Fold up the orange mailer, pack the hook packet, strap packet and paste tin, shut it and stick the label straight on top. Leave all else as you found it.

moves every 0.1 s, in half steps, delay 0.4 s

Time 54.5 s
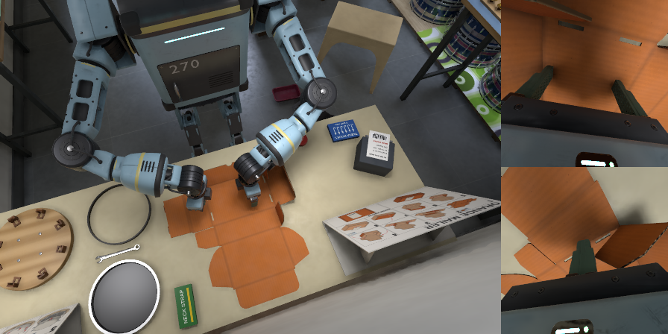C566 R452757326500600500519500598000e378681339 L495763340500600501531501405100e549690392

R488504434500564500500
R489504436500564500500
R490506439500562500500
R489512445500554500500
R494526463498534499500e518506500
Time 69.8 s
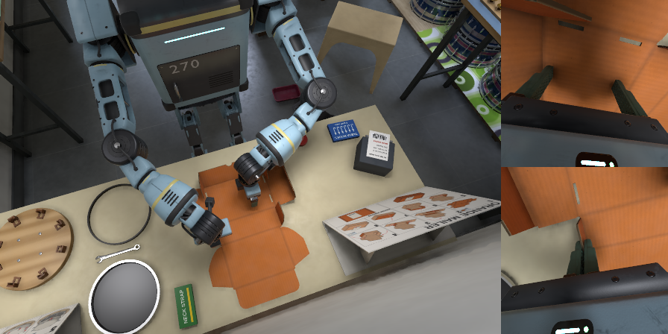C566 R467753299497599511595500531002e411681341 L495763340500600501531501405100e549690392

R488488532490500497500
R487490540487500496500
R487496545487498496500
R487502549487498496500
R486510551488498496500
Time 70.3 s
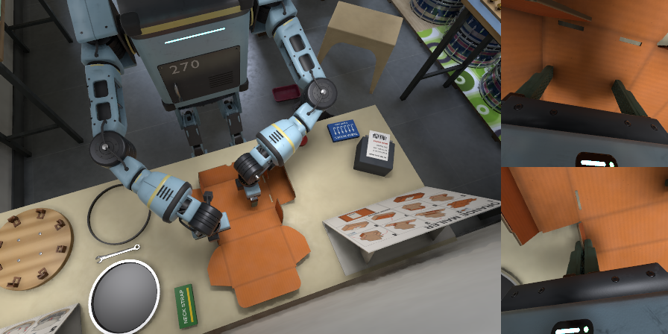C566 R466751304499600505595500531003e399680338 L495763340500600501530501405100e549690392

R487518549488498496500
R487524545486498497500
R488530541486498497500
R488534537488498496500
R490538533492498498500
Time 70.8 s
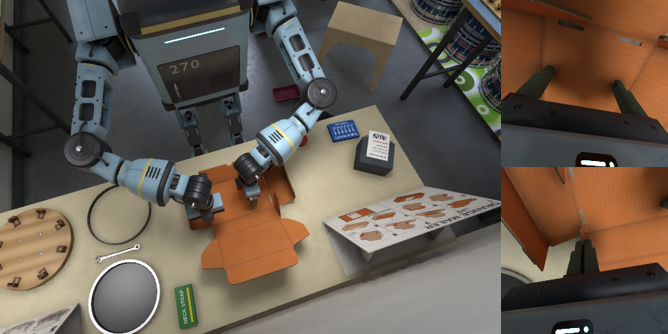C566 R462750314504599489595499531003e385680338 L495763340500600501530501405100e549690392

R490542529494498499500e492516507
R494536521497500501500
hold
R498512504
R499510502504498502500
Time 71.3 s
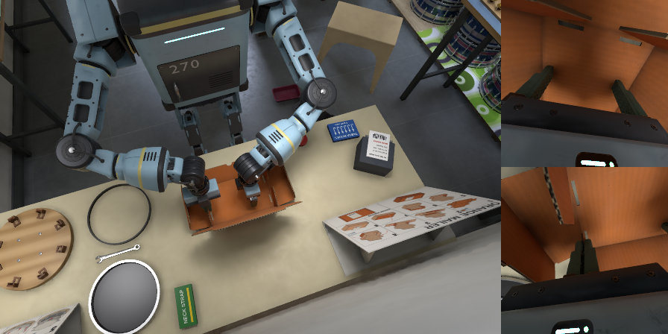C566 R459756323509596474595499531003e379685340 L495763340500600501530501405100e549690392

R500508500
hold
R500506500502500501500
L504516502
L506488501
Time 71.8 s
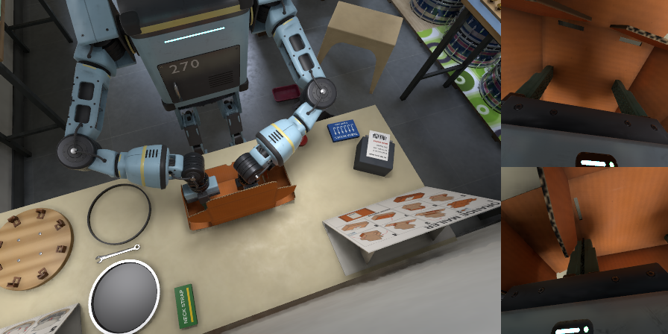C566 R459759325509596473595499531003e379685341 L495763340500600501530501405100e549690392

L508452502
L506412501
L513404506500498500510e530448499
L530414513e538450508
L550436521
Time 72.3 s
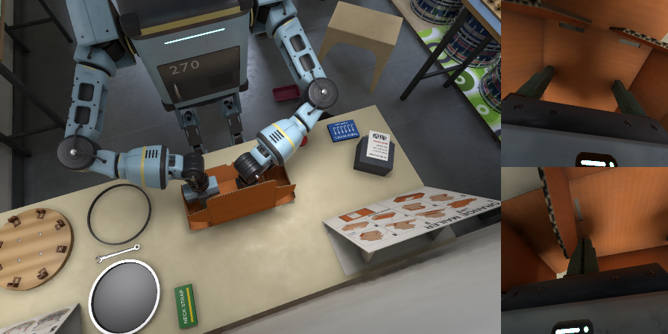C566 R459759325509596473595499531003e379686340 L496758340500600501531500405100e551688392

R500506500 L572464527
L569496528
L546522519
L521532508
L506530501
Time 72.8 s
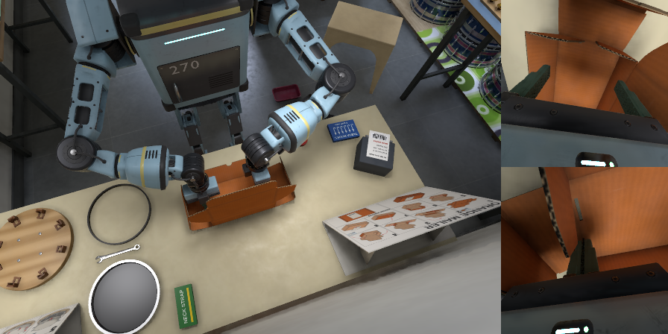C566 R459759325509596474595499531003e379685340 L506738344501600500531500405110e563677396

L503522499500500500484
L502518496
L503522495500500500471
L501524494
L501524494498500499485
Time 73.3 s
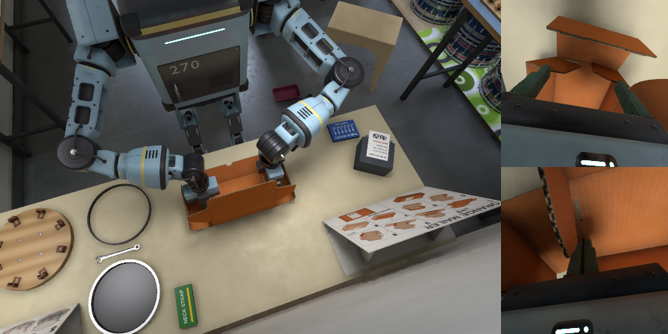C566 R459759325509596474595499531003e379685340 L513742347500600500531500405107e567679401

L499528493
L499526493498500499491
L499528493
L503528490
L502528492496500498500
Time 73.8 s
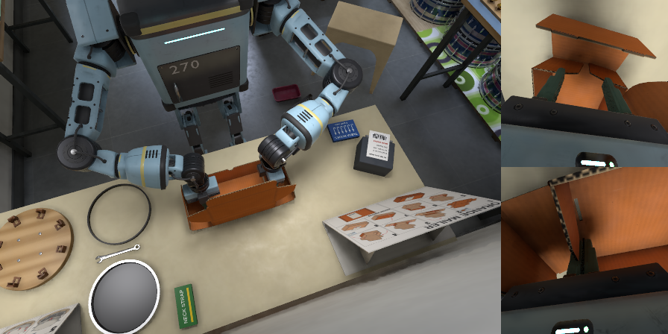C566 R459759325509596474595499531003e379685341 L513745345500600501531501405064e565680400

hold
hold
R502504501500500500527
R502502501
L504524497
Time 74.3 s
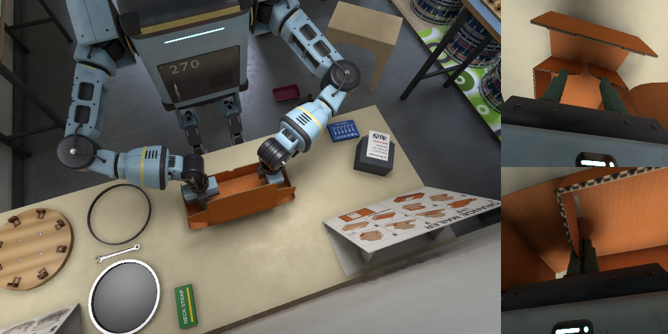C566 R459759325509596474595499531003e379685341 L513746344500600502530502405054e564681399

R501492498
R502468496507500504500
R502440496515500505500
R501416494520500505500
R495410493524500505540e496448489
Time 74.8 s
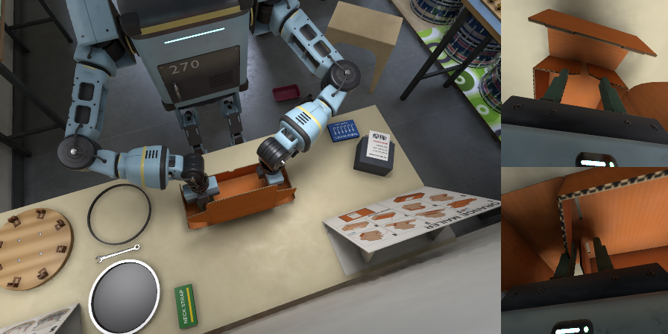C566 R459759326509596474595499531030e379685340 L513746343500600500531499405053e565681399

R471424486530498493540
R450452479533498479540
R451508482525498477540
R469554487515498483540
R492580494509500491536
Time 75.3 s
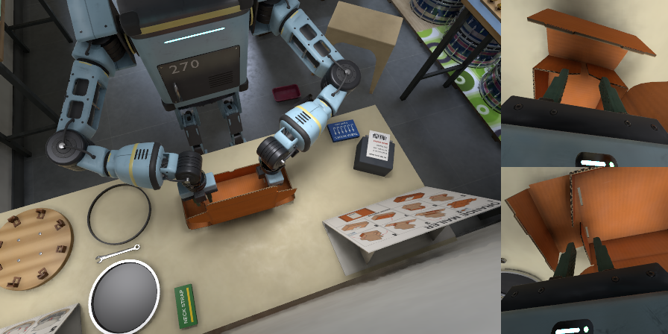C566 R456739324508599493595495532045e376675338 L513746343500600499531499405053e565680399

R505582494
R510596498
R521610502e517548506
R511496492502498496500e497498501 L503504490500500500500 B500500500
R495472493
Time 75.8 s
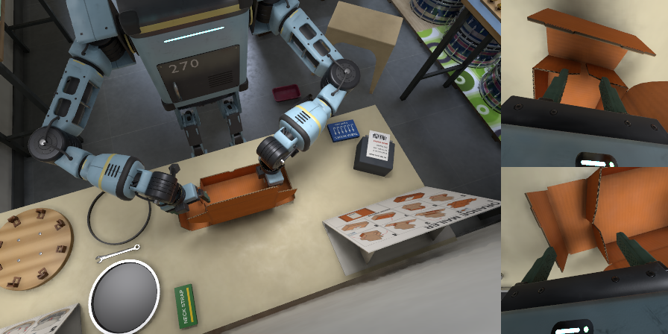C566 R447745321517598505594482529110e366680342 L513746343501600498531498405053e564680399

hold
hold
hold
hold
hold
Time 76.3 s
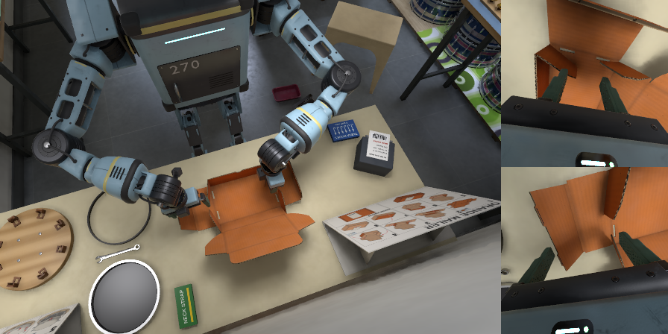C566 R447747319513599504595486529110e367680342 L514746342500600499531499405055e564680399

hold
hold
R499484502 L487482498502500501540
R499466502 L471468495502502501540
R500454500 L450494488502502501540
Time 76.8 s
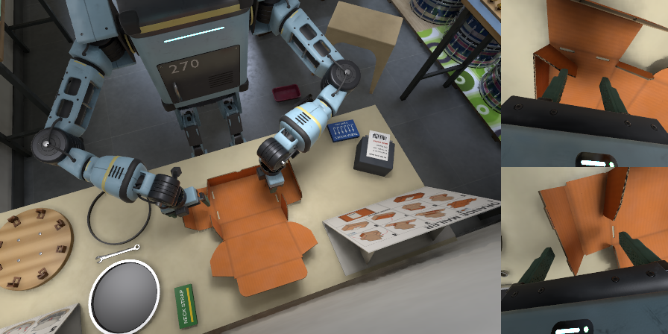C566 R447746319515599504595485529110e366680342 L513746342501600498531498405055e564680399

R497460501502500501460 L437542488502502501528
R482478500500500504460 L455580491
R468494497498500508460 L484594496
R462502496498500508460 L500582500
R461502498498500508460 L502558501
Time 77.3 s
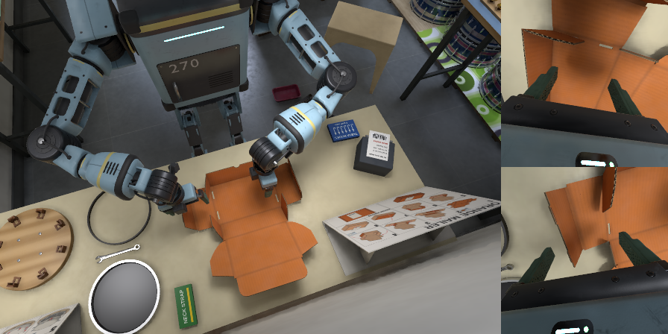C566 R447738319515599504595485529102e365676342 L504745340500600499530499404099e557681394

R459502497497500510460 L500542500
R460504496499500511460 L499536502
R460504496499500511470e482488504 L499528502
R462510495498500508500 L499528502
R480534495
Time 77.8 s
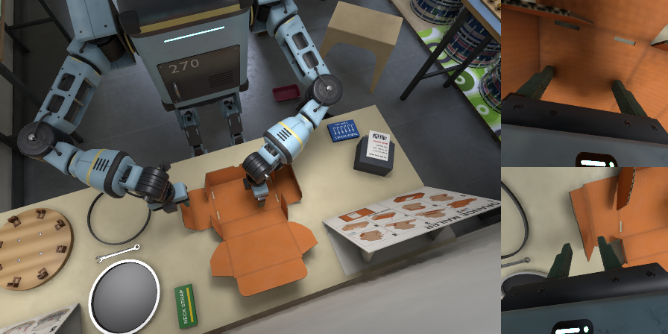C566 R437736318507600501595493529030e360674343 L502763339500600499529499404100e552690395

R497560496499500502500
R512556499
R515532501
R510512498500500500500
R504504497
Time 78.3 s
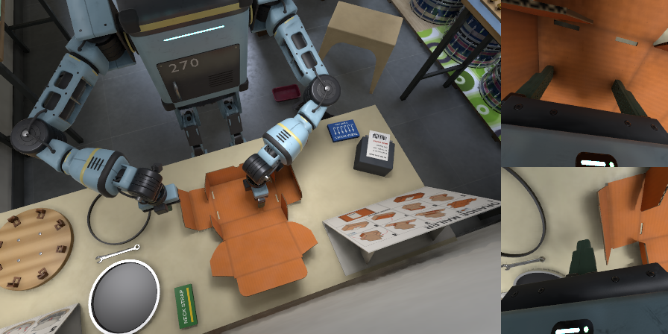C566 R430743318502600500596498529000e358676345 L502763339500600501529501404099e552690394

hold
hold
hold
hold
R502498496
R502496496
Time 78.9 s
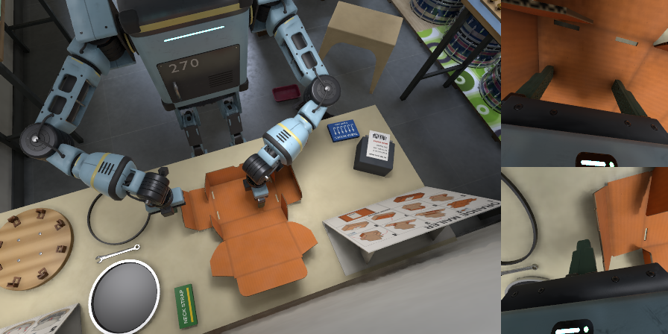C566 R432748319502600500596499529000e360678344 L502763339500600501529501404099e552690394

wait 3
R508508497501500503500
R521512497500498504500
R536506504
R547496510
R548496511
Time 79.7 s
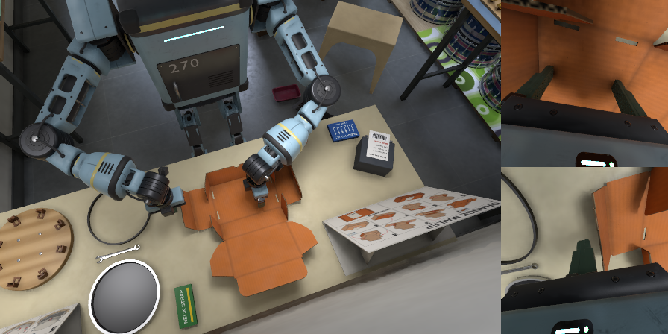C566 R432747318501600500596499529000e361678344 L502763339500600501529501404099e552690394

R545504509501500498500e534502490
R542516510503500490500e522508496
R544526511505500480500
R540536509507500477500
R535542506507500477500
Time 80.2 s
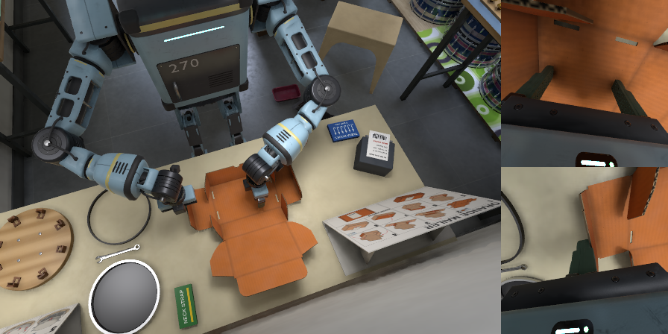C566 R443748321500600500595500530000e370679341 L502763339500600501529501404099e552690394

R529548505507500477500
R521548504505500480500
R511536501504500488500
R503514499
R489486495500500504500
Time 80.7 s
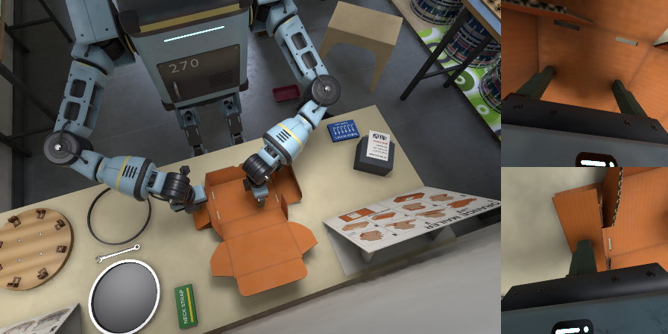C566 R453756324517598505594482529000e371687343 L502763339500600501529501404099e552690394

R471462490497500514500
R445452481494500521500
R425454476492500525500e472454493
R421476474494500526500
R431502477495500524500
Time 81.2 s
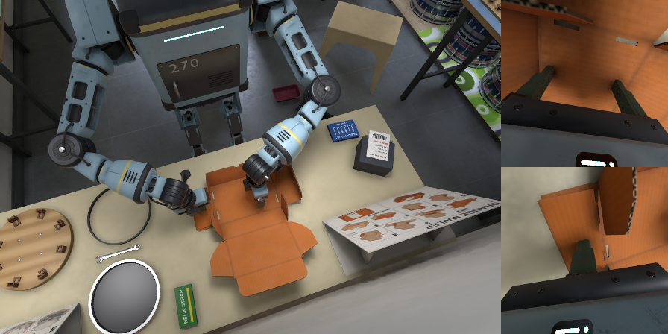C566 R453759324522597507593477529000e369687344 L502763339500600501529501404099e552690394

R468534488497500514500
R510554498
R527558504
R523548503499500502500
R514530503
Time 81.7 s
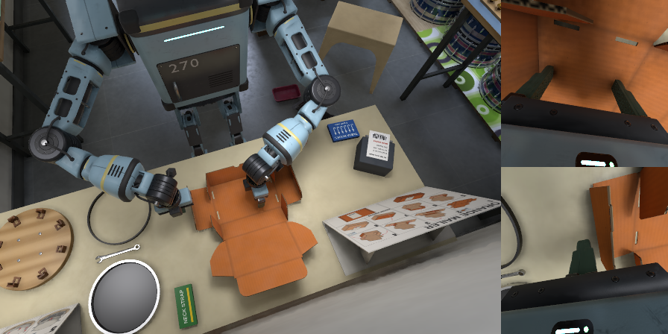C566 R435753319501600500595499530000e364681344 L502763339500600501529501404099e552690394

R513516502
R515508501
R521504504
R519504503 L499528502
hold
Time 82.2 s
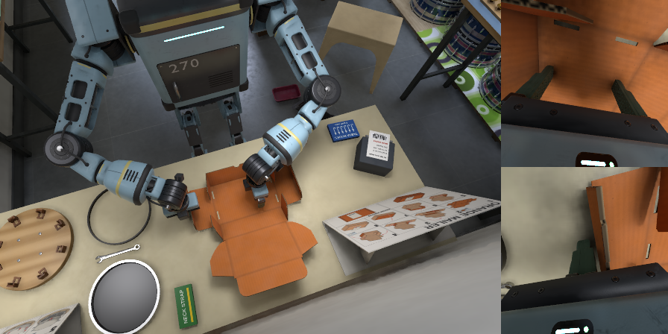C566 R440764320499600500595501530000e370687343 L502763339500600501529501404099e552690394

hold
R508496502
R510484503
R512470504e499482493
R515462505e502478492
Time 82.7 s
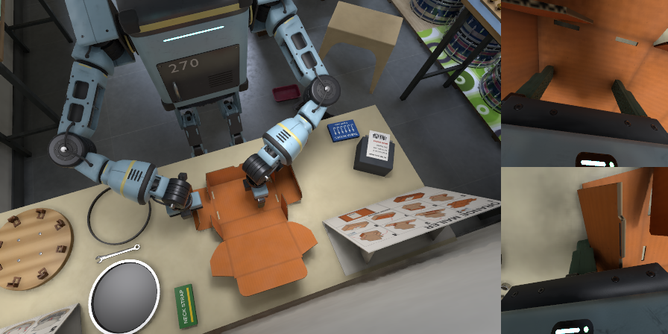C566 R442764321499600500596501530000e372687343 L502763339500600501529501404099e552690394

R519460507e505480494
R523458507
R529462510
R530470508
R524482505
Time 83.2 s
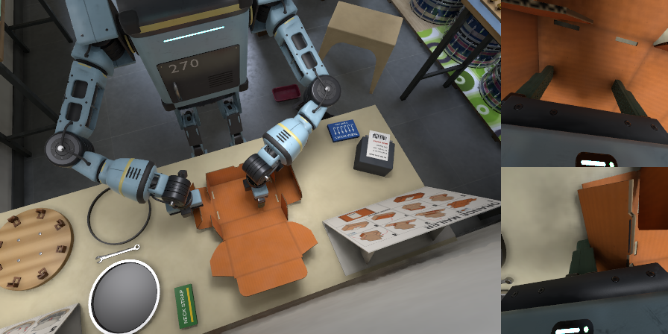C566 R444758321499600500595501530000e372683342 L502763339500600501529501404099e552690394

R511490501
R482488487
R462478470
R465468445
R483464427498500499500
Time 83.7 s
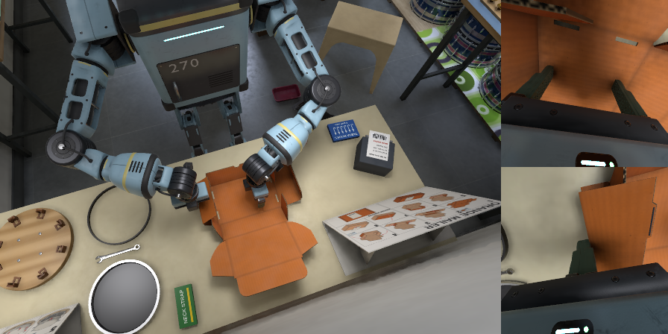C566 R450749324499600500595501530000e376681340 L502763339500600501529501404099e552690394

R507464414498500499500
R528466413496500498540e550476485
R547478438496500498540
R558486469496500498540
R564496496497500501539
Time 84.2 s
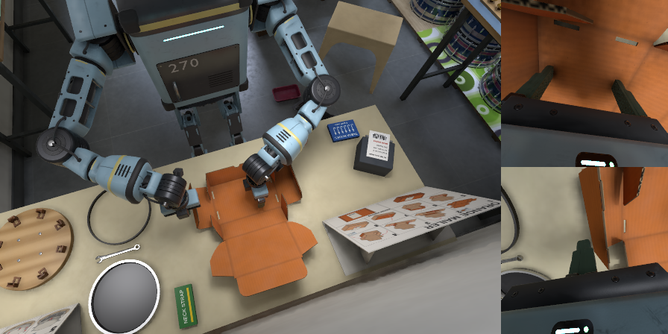C566 R444742311500600499595500530000e374676340 L502763339500600501529501404099e552690394

R566500511497500501500
R567506518
R563512518498500499500
R543528513500500500500
R523544507506500501500
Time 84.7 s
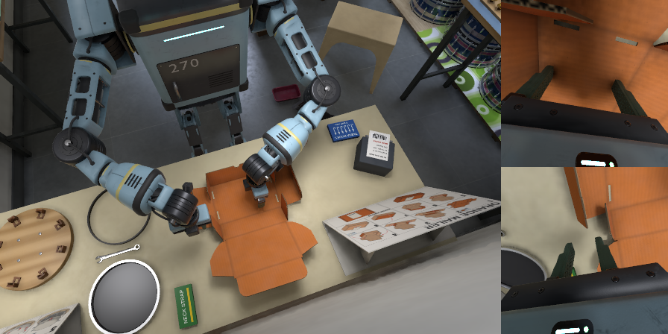C566 R458737302501600497595500530051e390674338 L502763339500600501529501404099e552690394

R510552503510500503500
R505550503508500502500e524518505
R504532502
R501512498502500501500
hold
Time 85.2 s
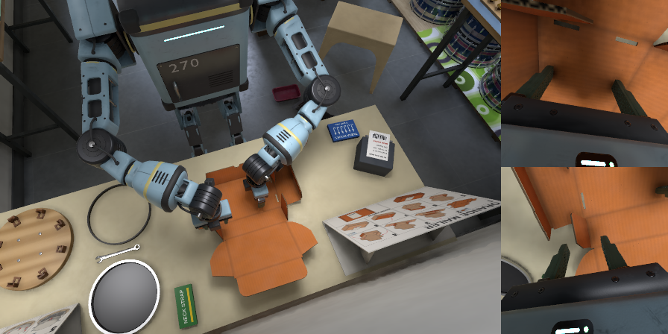C566 R470744306500600499595500530054e401679339 L502763339500600501529501404099e552690394

R501502498500500500460
R501502498500500500460
R499502497500500500464
hold
hold
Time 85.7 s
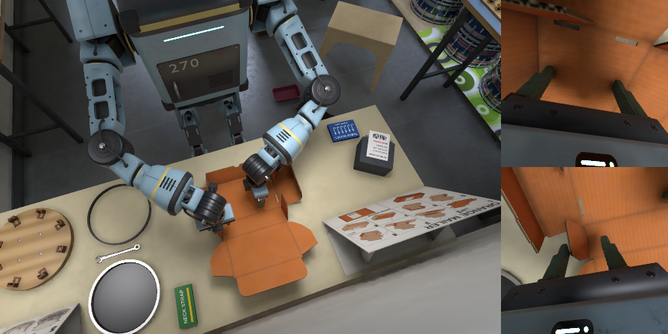C566 R470749307499600502595500530053e403679340 L502763339500600501529501404099e552690394

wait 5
R501504498
R501506498
hold
hold
hold
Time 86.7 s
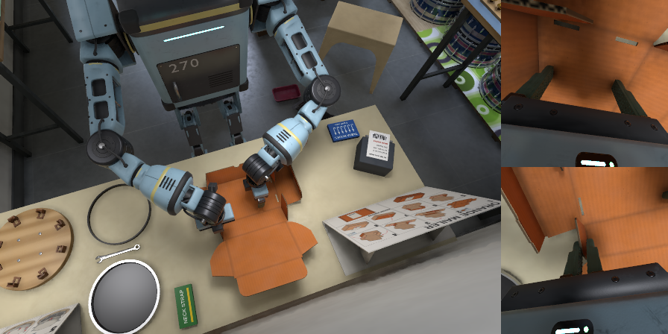C566 R470749307499600501595500530009e403680340 L502763339500600501529501404099e552690394

R501502498500500500497
hold
hold
R500502496502500501497
hold
R499502497500500500500
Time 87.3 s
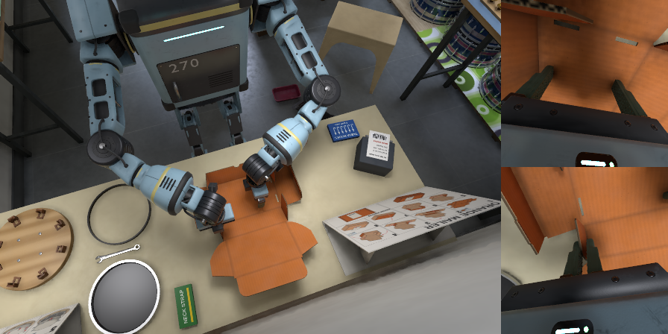C566 R470749307499600501595500530003e403680340 L502763339500600501529501404099e552690394

R499500502498500499505
R498498508498500499500
R496498518496500498500
R493500528492500498500
R489504535488500496500
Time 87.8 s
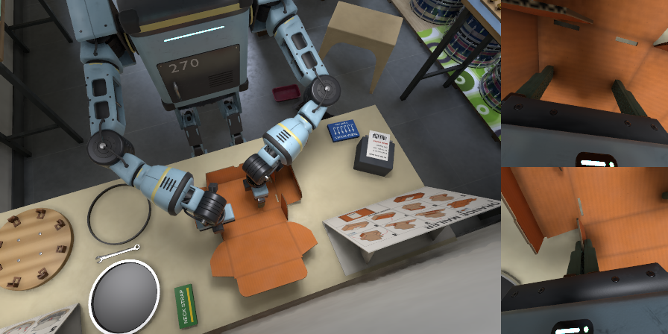C566 R470749307500600502595500530002e402680340 L502763339500600501529501404099e552690394

R487510538487498498500
R487518540486498497500
R487524540486500497500
R487532538486500497500
R490536533488500496500e480514504
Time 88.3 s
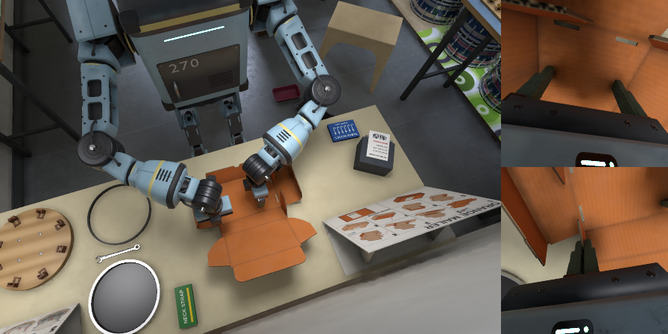C566 R469749313503600492596499529003e393681339 L502763339500600501529501404099e552690394

R490540529492498498500
R491542522492498498500
R495536515496500500500
hold
hold
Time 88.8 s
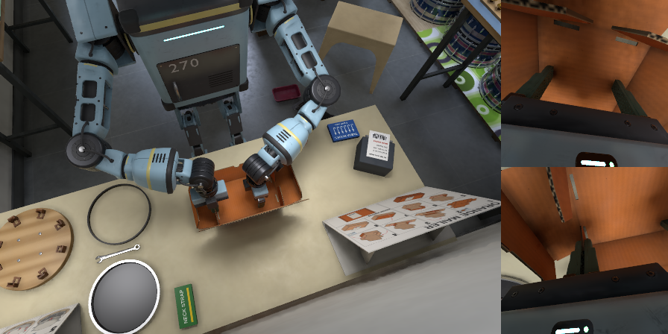C566 R466754322508597477596499529003e386684340 L502763339500600501529501404099e552690394

hold
hold
L501498503e511492501
L503464504e520476501
L506424501e526460502
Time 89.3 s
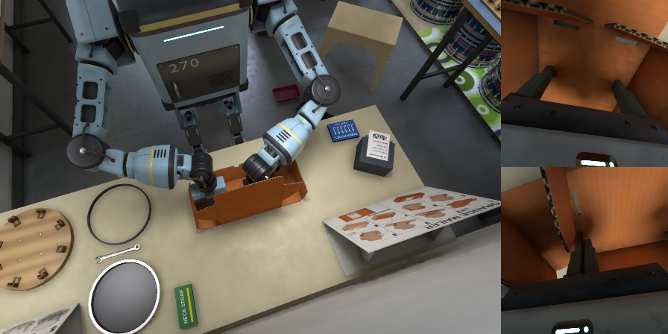C566 R465757324509596473596499529003e385686341 L502763339500600501529501404099e552690394

L510402503497500501510e526450502
L523410512
L543426517
L564454523
L573482528
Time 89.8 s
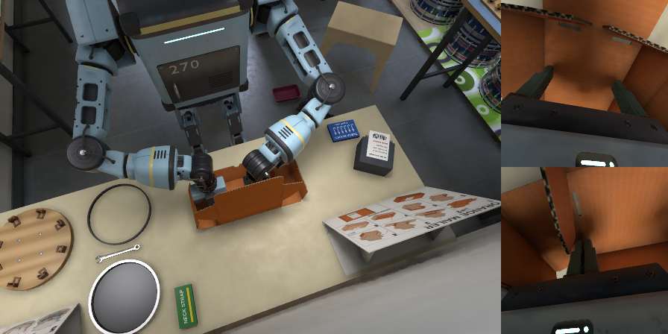C566 R465758325509596474596499530003e385686341 L502752340500600499529499404100e557683394

L556512521
L530528511
L512532504
L502526501501500498484
L501520498
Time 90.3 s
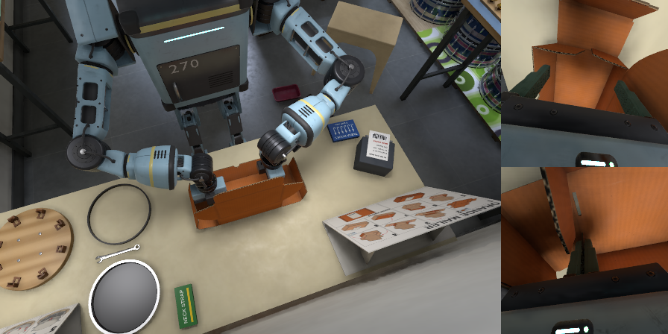C566 R465758325509596474596499530003e385686341 L517738346500600499529499404110e569677403

L501516494500500500474
L502518492
L500516491500500500484
L499518493
L501516489500500500490
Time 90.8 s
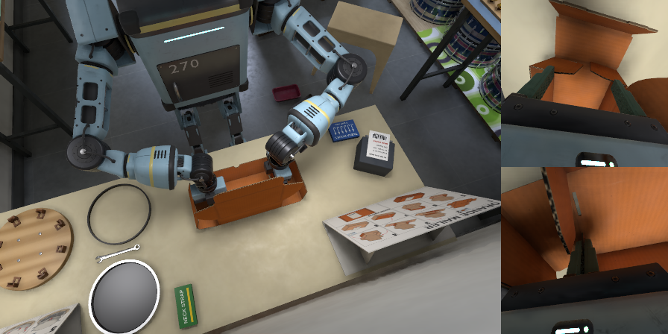C566 R465758325509596474596499530003e385686341 L519744346500600499529499404087e569679404

L500518491
L501518489
L502518492
L503520495
hold
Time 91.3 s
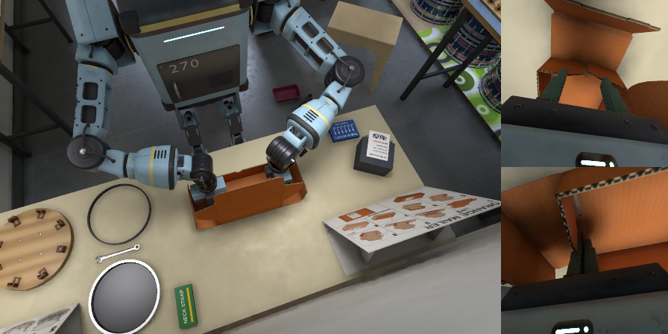C566 R465758325509596474596499530003e385686341 L519746344500600500529500404056e567680403

L503518495
R499512502
hold
R499512502502500501527
R499510502
